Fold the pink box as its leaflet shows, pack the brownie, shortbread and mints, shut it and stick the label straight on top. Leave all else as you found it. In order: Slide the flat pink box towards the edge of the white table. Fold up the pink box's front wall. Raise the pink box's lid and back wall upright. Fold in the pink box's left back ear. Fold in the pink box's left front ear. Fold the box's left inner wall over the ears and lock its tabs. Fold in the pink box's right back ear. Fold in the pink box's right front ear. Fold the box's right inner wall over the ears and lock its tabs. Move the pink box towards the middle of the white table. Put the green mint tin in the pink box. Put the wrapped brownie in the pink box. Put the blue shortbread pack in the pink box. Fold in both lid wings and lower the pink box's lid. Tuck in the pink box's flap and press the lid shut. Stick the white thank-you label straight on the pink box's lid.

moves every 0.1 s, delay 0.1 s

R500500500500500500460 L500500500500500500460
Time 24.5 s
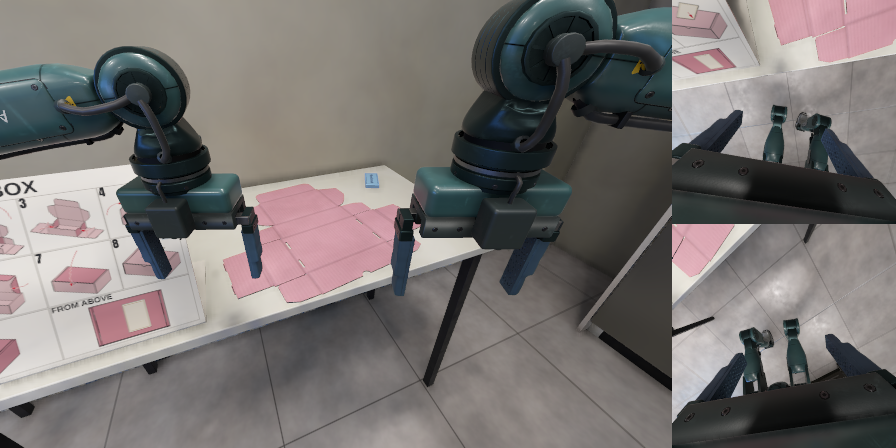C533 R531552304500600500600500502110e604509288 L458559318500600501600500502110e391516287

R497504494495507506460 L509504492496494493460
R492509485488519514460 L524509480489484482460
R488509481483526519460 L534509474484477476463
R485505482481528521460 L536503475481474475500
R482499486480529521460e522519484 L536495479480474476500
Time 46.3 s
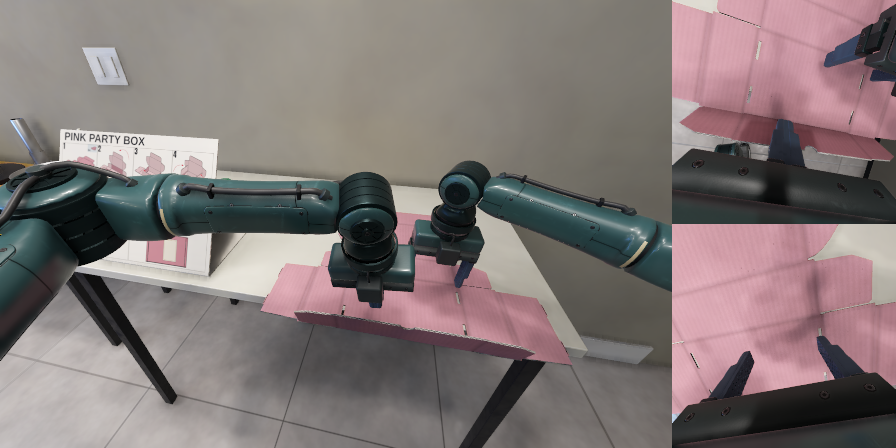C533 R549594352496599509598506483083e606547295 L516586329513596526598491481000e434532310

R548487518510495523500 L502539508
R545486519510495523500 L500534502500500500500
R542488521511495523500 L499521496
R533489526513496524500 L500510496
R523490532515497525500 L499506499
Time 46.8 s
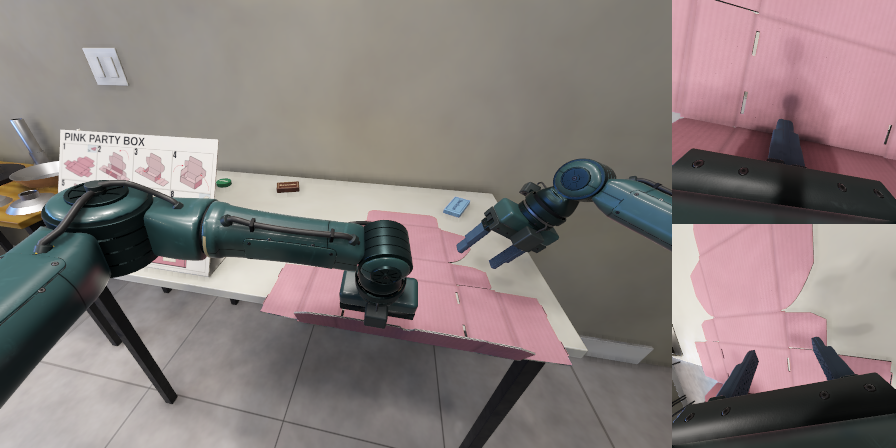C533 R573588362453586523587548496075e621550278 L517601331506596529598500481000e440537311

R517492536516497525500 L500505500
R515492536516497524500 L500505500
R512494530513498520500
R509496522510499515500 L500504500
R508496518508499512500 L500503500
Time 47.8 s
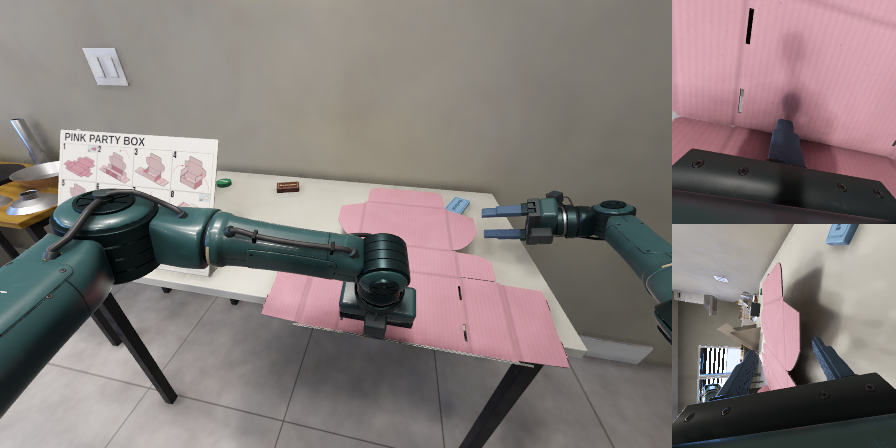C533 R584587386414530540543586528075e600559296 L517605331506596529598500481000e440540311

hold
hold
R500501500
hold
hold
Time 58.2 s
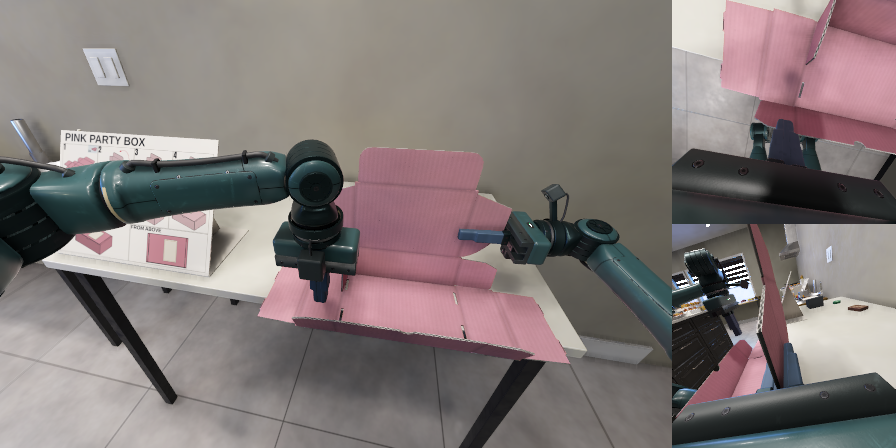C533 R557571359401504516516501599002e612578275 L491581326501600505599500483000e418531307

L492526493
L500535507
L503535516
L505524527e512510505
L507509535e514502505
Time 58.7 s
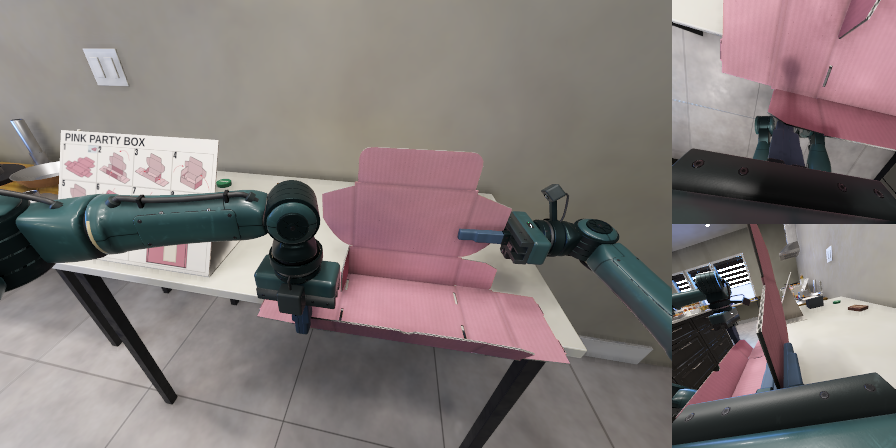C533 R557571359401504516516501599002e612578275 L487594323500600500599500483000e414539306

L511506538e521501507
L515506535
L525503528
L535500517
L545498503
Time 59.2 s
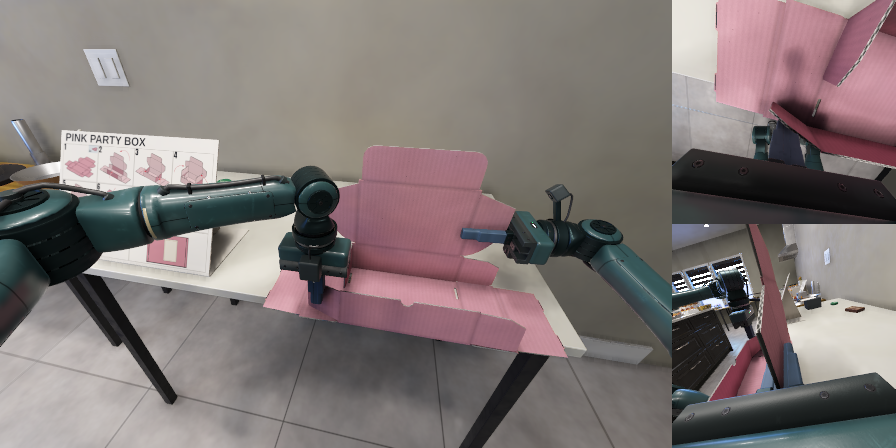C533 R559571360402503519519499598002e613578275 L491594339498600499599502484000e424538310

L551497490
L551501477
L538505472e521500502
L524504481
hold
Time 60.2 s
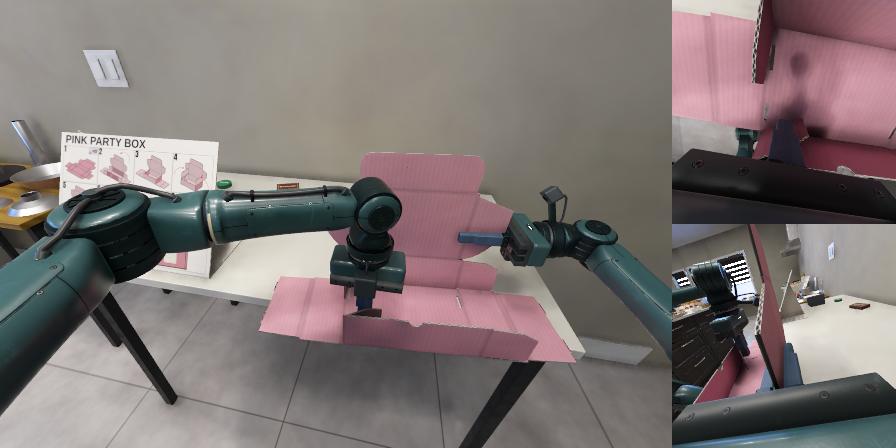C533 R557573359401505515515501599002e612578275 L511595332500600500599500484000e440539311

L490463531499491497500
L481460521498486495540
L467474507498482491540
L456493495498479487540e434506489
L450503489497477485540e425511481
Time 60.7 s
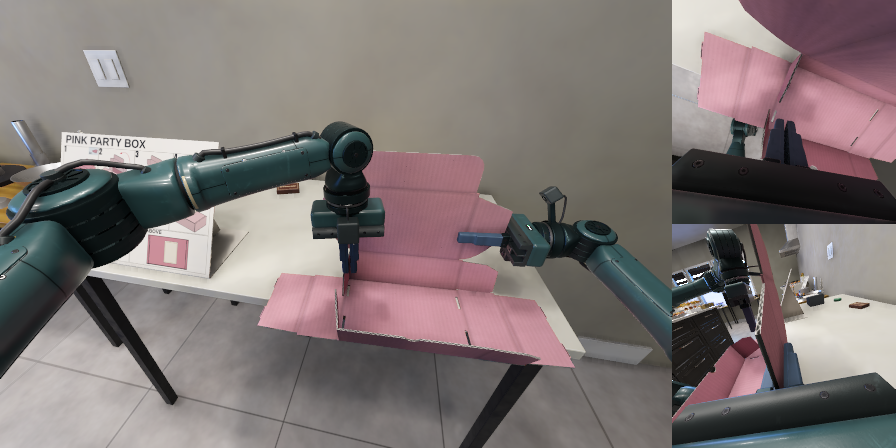C533 R557573359401505516516501599002e612578275 L503579343508600499600492503008e432534311

L450504489496476485540
L453510489494477486540
L455518489492478486540
L459525490490479485540
L461530491488479485540
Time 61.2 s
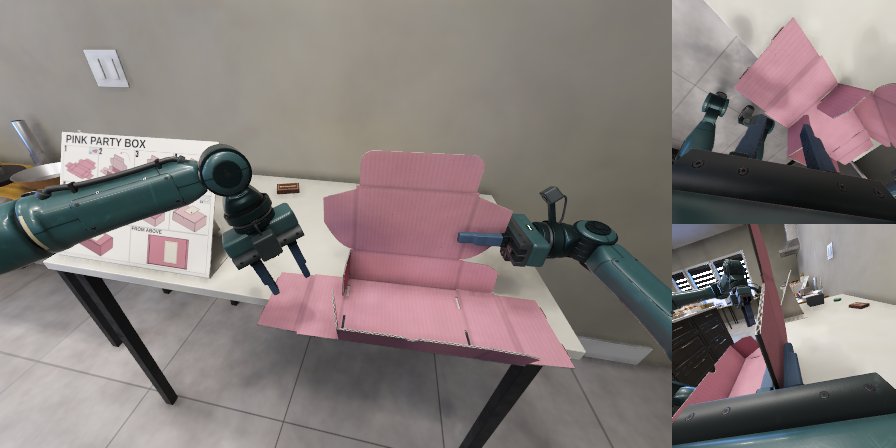C533 R557573359401505516516501599002e612578275 L478584337535594500584468545053e396543296

L462533491487479485540
L462533491487480485540
L462532492488480485500
L465533493488480486500
L479534493490484489500e488508475
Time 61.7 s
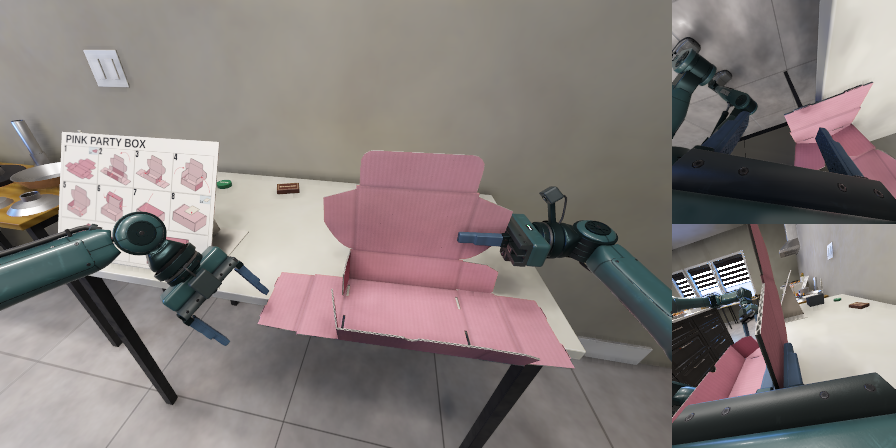C533 R557573359401505516516501599002e612578275 L457600332561579499549463579098e377554274

L497535493493490492500e496509488
L517537493497495496500e505513503
L528536494
L522523496
L509509499
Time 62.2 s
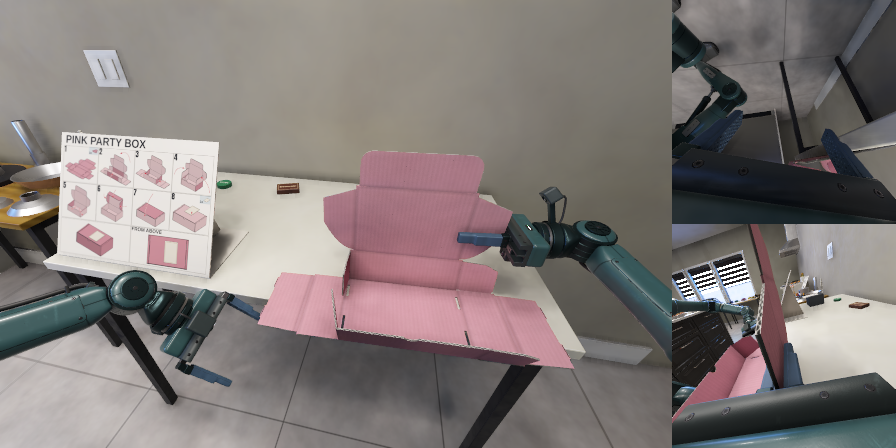C533 R557573359401505516516502599002e612578275 L459620328570571502531467589110e377561270

hold
L500500500
hold
hold
L509498488500499500500
L517494478500498500500
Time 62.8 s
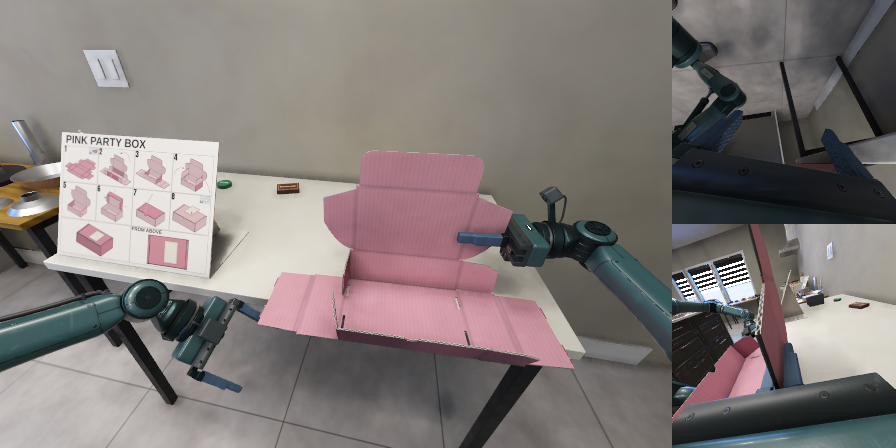C533 R557573359401505516516501599002e612578275 L460621328570571503530467589110e377561270

L512480484500498500500
L503465496500499501500
L502458503501499502500
L506457505502499503500
L512459506503498505500
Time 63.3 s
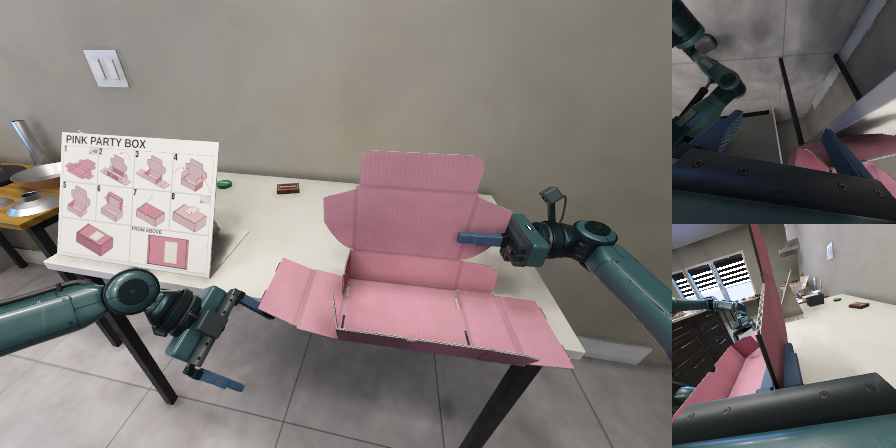C533 R557573359401505516516501599002e612578275 L465606323569573506528466590110e374556268

L517461506503498506500
L523465506504498506500e511485523
L527468506504498506500
L532473505504498506500
L535477505504498506500
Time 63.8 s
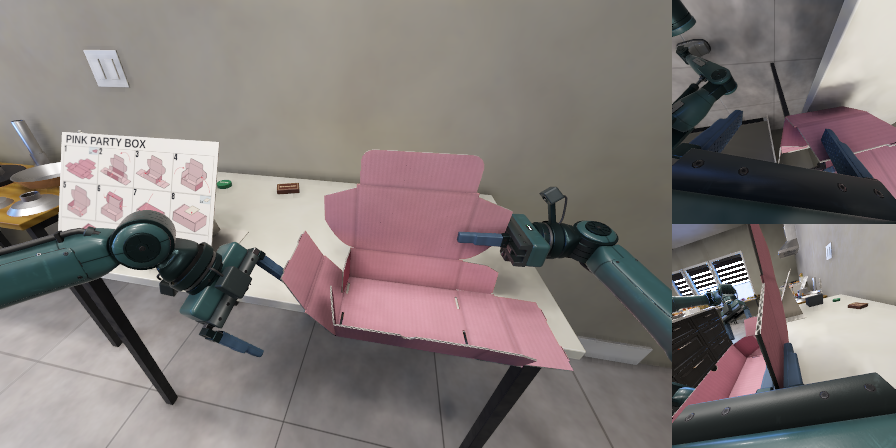C533 R557573359402505517517501599002e612578275 L476587326560579513529464589110e379549277

L538482505505498507500
L536487505505498506500
L524493503503498504500
L509498501
hold
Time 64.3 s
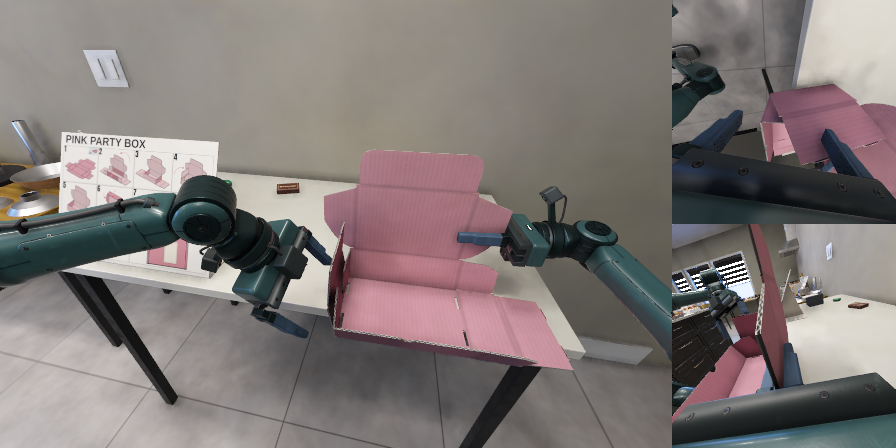C533 R557573359401505516516501599002e612578275 L492580328551583521529461587110e393543294

L500501500
hold
hold
L512501499503500502500
L523501498506499506500
L527504497507496509500
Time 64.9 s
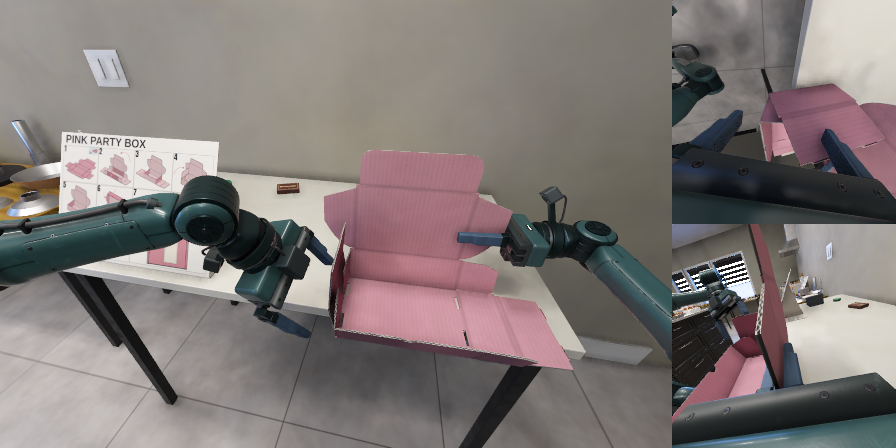C533 R557573359401505516516501599002e612578275 L494580328550583522529459587110e395543295

L524507497508493510500e537487522
L521510498510492509500e536489519
L519511502510492508500e534492516
L514508511507495505500
L508504521503499503500
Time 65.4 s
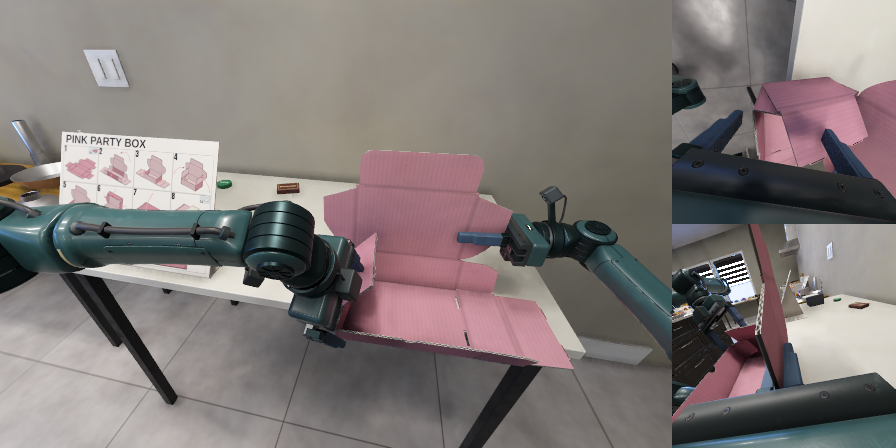C533 R557572359401505516516501599002e612578275 L507583327532585542526450583110e415537307

L504502525500500503500
L504503524499500503500
L506504517495501507500
L506506510491501510500
L506506505489501512500
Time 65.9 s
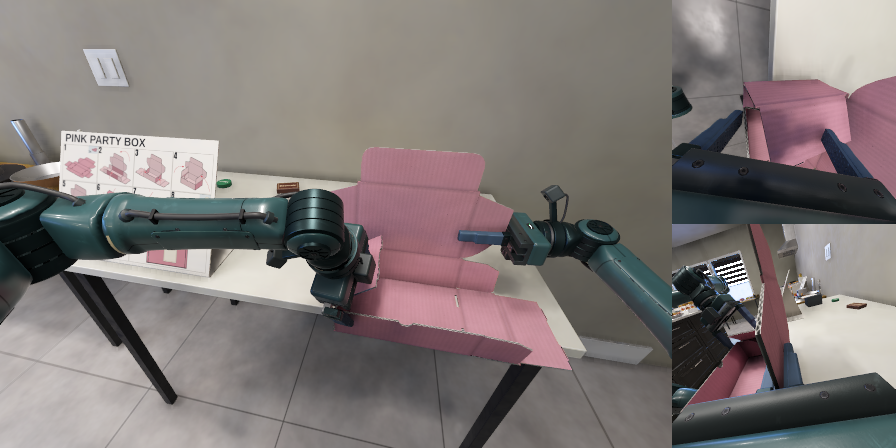C533 R557572359402505517517501598002e613578275 L509584337525588541529453583110e420536308

L504506503489501513500
L503506502489502513500
L502506501488502511500e525495503
L501505501486502508500
L500504501485502505500
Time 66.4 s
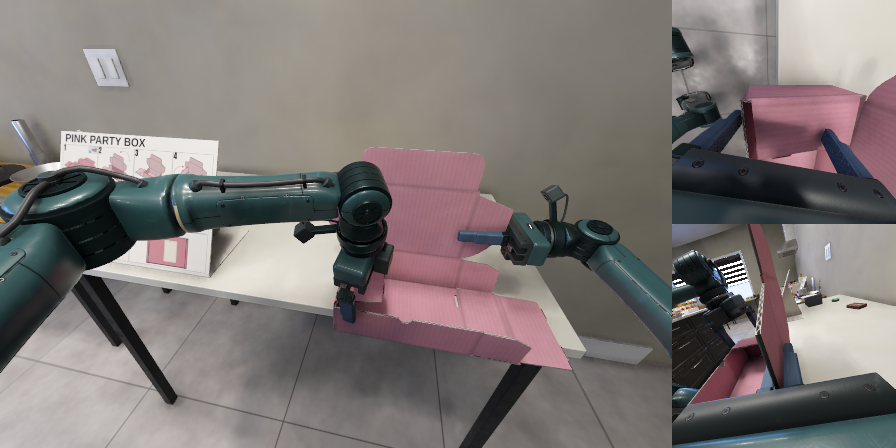C533 R557572359402505517517501598002e612578275 L511587338505598521538478590110e435534311

L500503500490501502500
hold
L500502500498501500500
hold
hold
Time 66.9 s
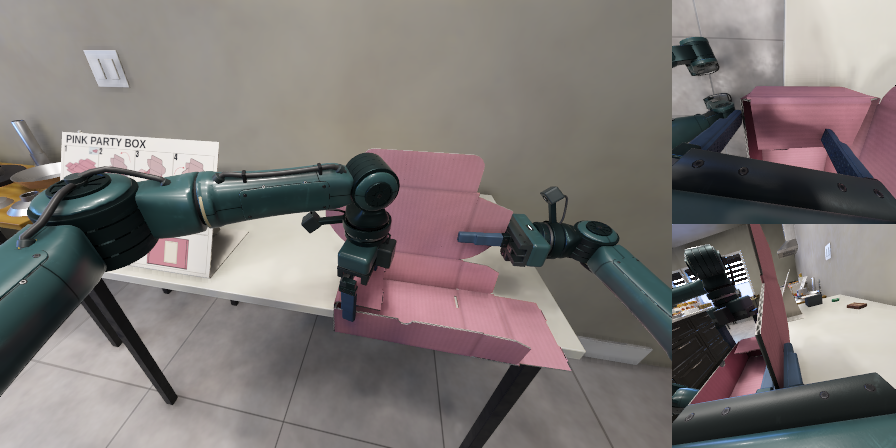C533 R557573359402505517517501598002e612578275 L511588338501600508540492591110e439535311

L495499507489509502500
L490495513481518503500
L488497516484525503500
L488501515493529502500
L488504514502530500500
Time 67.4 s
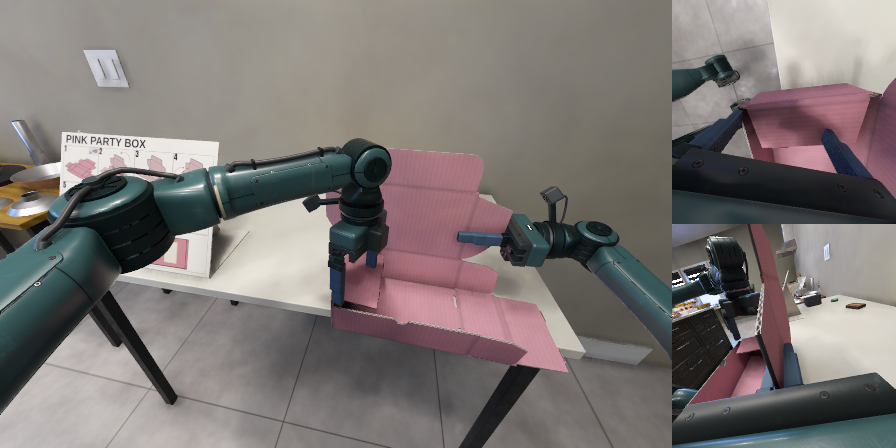C533 R557573359402505518518501598002e612578274 L508586342498600491559509580110e443536311

L489506515507530499500
L491508517512529498500e484497500
L493509518514527498465
L496507517516527497500
R500505498 L498506517516527498500
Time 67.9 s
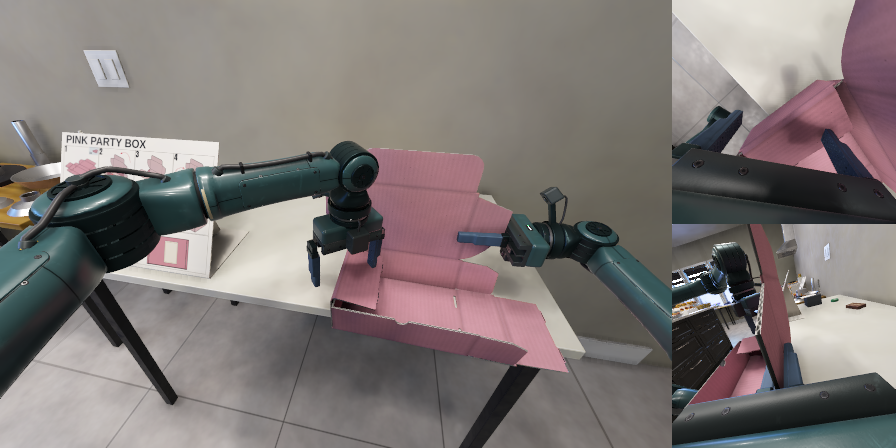C533 R557573359402505518518501598002e612578274 L503588350498600508592498540109e438535311

R499505495 L502504516518526501500
R499505491 L504501516520524504500
R498505490 L507499515521522505500
R498506490 L507498515519520505500e496494499
R499506492 L506499510512514504500
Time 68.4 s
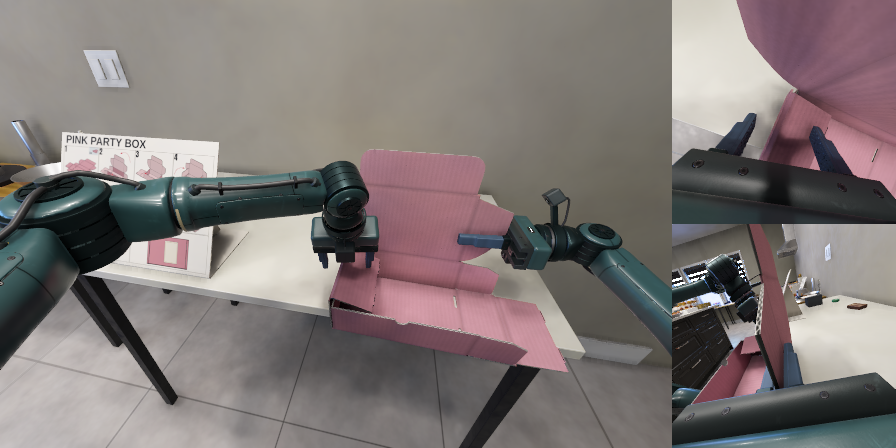C533 R557573357402505518518500598002e614578272 L505588358507591540600495493075e431535311

L502500504505506502500
hold
hold
L507510502500501500491
L513518503500502500488
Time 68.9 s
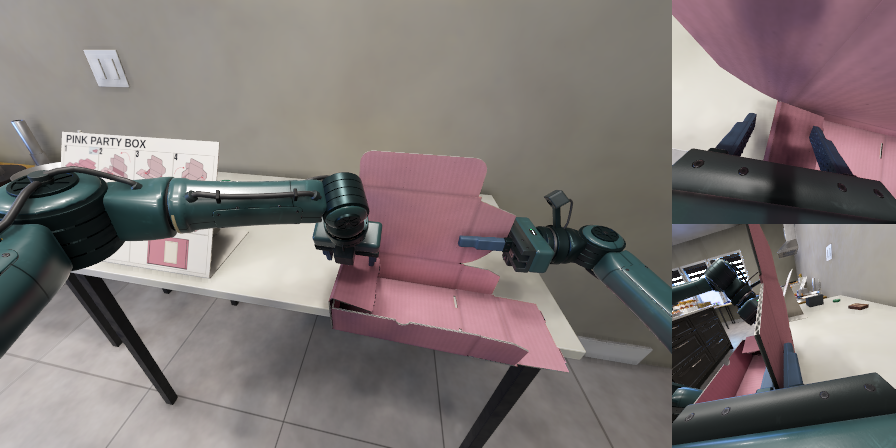C533 R556572355402505518518500598002e614578271 L507587360510587549598500480075e431534310

L510521502
L502519501500501500494
L496518501
L493518501500500501490
L493517502
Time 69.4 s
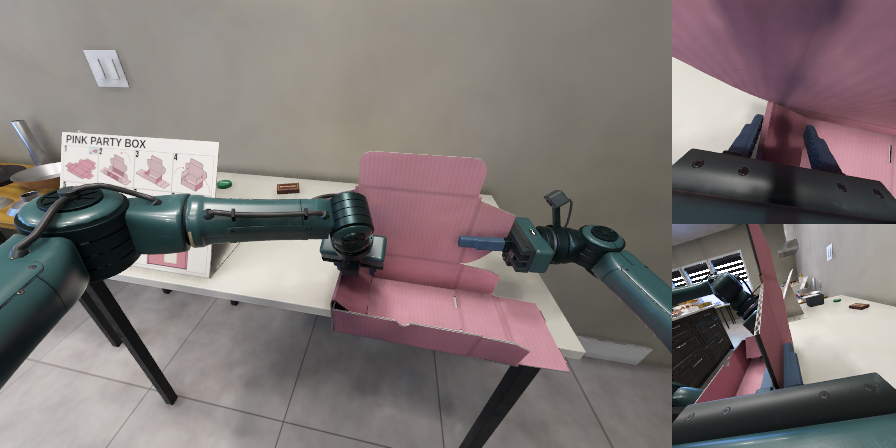C533 R556572355402505518518500598002e614578271 L510596361512586549598499478057e433539311

L490517502499499501487
L489516503499499502500
L488513503499499503490
L486511503499499503490e494500499
L485508504499499503490e493497499
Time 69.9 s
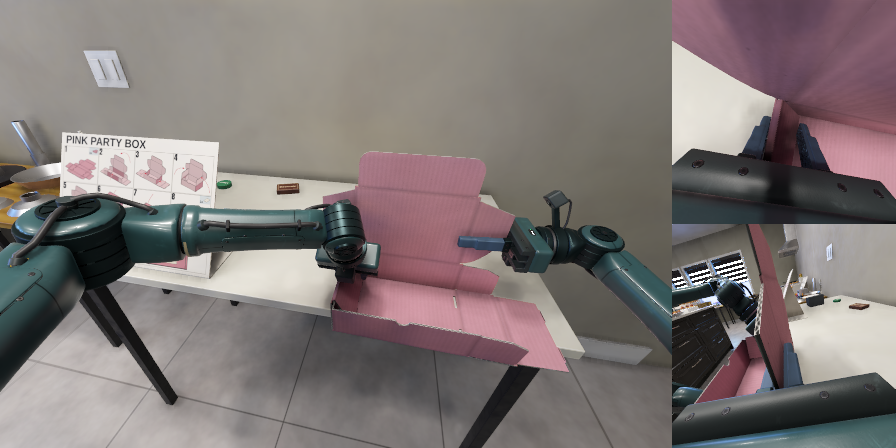C533 R556572355402505518518500598002e614579271 L508599361513586550597498478036e431541311

L487507504499499503490
L490506503499499503490
L492505503499499503490
L493504503499499503490
L494503503500499502490
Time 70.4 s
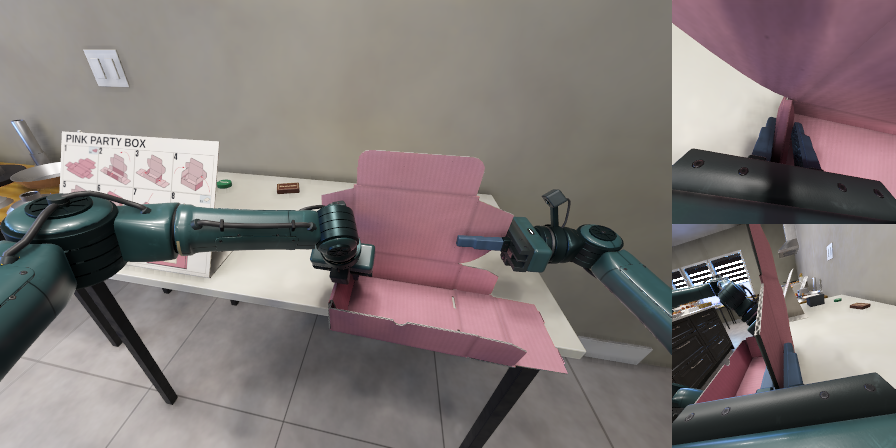C533 R555572355402505518518500598002e614578271 L506600361513586549597498478023e429540310

L495503502500499502490
L495503502500500502490
L496503502500500502491
L497502502500499502492
L497502502500499502492
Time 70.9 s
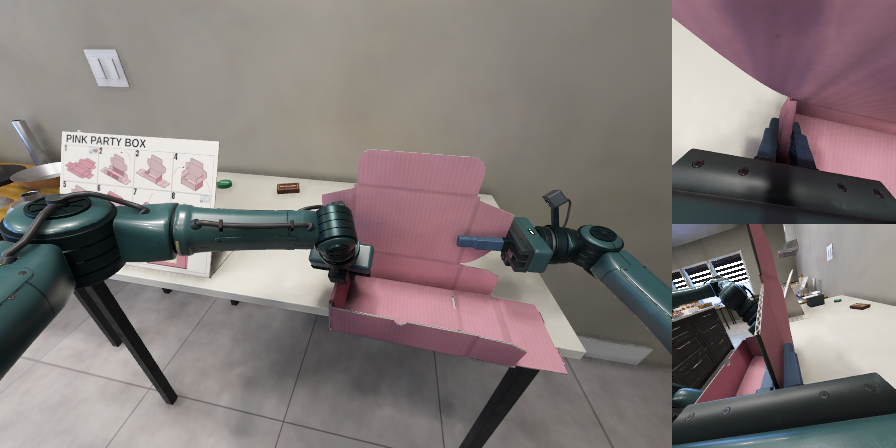C533 R556572355402505518518500598002e614579271 L505600362512586549597499478015e429540310

L498502502500500501493
L499501501500500501494
L501499499500500501495
L502497499
hold
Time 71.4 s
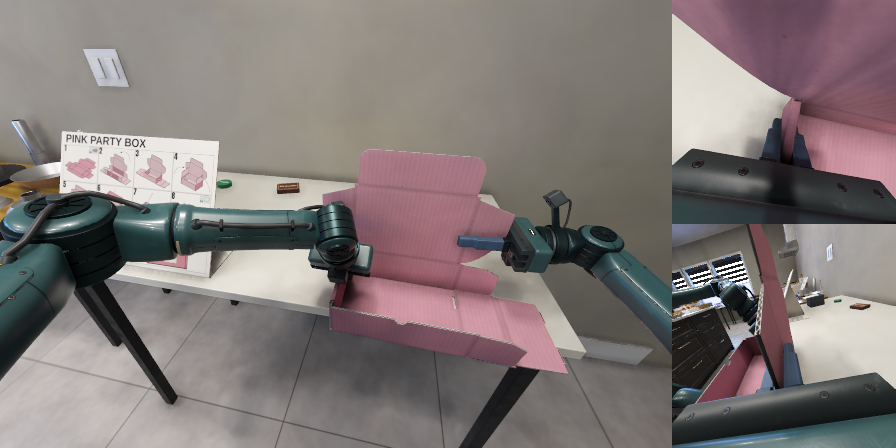C533 R556572355402505517517500598002e614579271 L505600361511586549598500478009e429540310

hold
hold
L501506500500500499507
L501512500
L500517500
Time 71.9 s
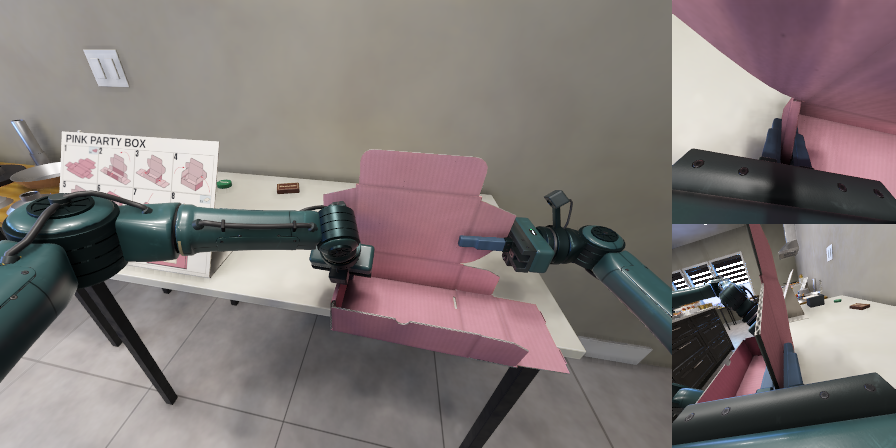C533 R556572355402505517518501598002e614579271 L505601361511586549598500479009e430540310

L499520500
L499521500
hold
hold
L499520500499500501510
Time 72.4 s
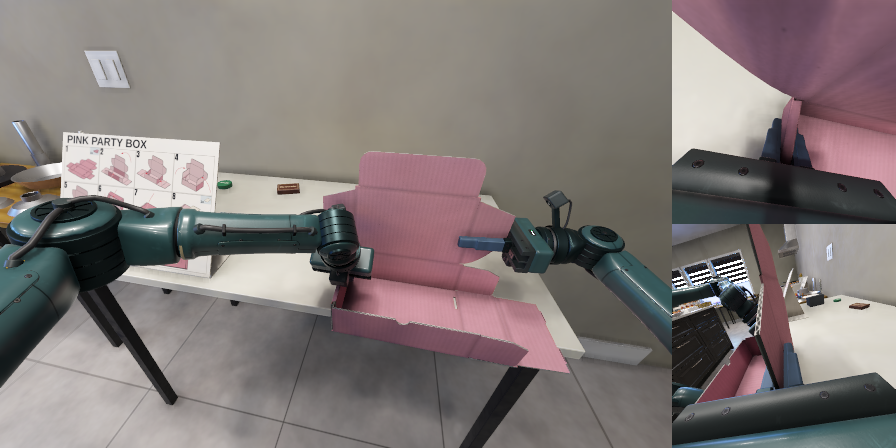C533 R556572355402505518518500598002e614579271 L505601362511586550598500479009e430542311

L497519500499500504506
L496518501501500507500
L496516502
hold
hold
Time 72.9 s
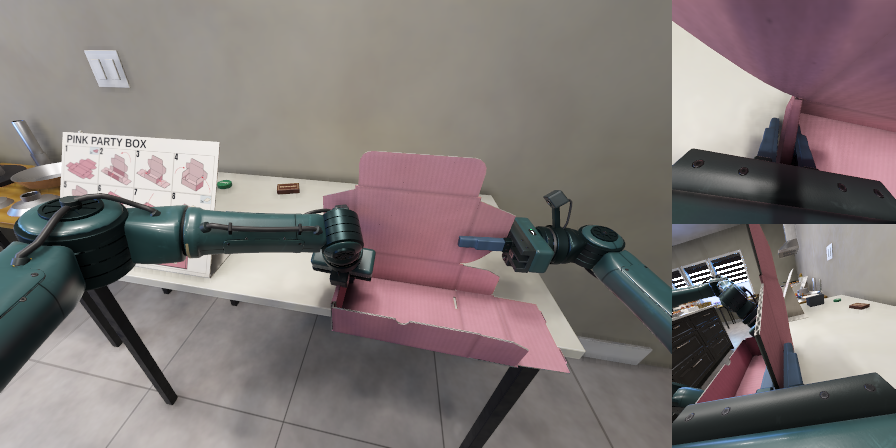C533 R556572355402505518518500598002e615579271 L505602361507587549598505478015e431541311

hold
hold
hold
hold
hold
